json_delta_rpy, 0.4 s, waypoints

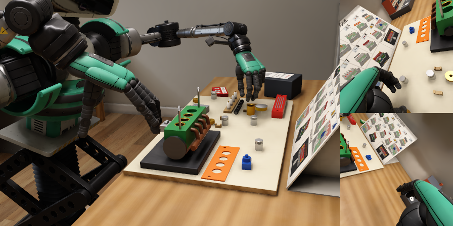R 459 -398 1029, 1 1 -100, 87 50 1, 96, tips 15 -12 123, 21 106 124, 4 106 125, -13 107 122, -28 104 102. L 558 257 892, -1 -1 -100, -65 76 0, 35, tips 15 -22 125, 24 -72 125, 6 -72 126, -10 -40 66, -22 -39 60. Base. Camera 758 -907 1256, -35 87 -34, 93 36 -6

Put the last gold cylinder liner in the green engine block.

{"right": {"position": {"x": -0.2, "y": -0.4, "z": -1.1}, "rotation": {"roll": 0.0, "pitch": 0.1, "yaw": 0.0}}, "left": {"position": {"x": 10.6, "y": 30.2, "z": -16.4}, "rotation": {"roll": 0.3, "pitch": 0.0, "yaw": 0.0}, "thumb": {"thumb_x": 0.1, "thumb_y": 0.0, "thumb_z": 0.0}, "index": {"index_x": 0.0, "index_y": -0.1, "index_z": 0.0}, "middle": {"middle_x": 0.0, "middle_y": -0.1, "middle_z": 0.0}, "ring": {"ring_x": 0.0, "ring_y": 0.0, "ring_z": -0.8}, "little": {"little_x": 0.2, "little_y": 0.0, "little_z": 0.1}}, "base": {"forward": -0.1, "left": 0.2, "turn_left": 0.0}}
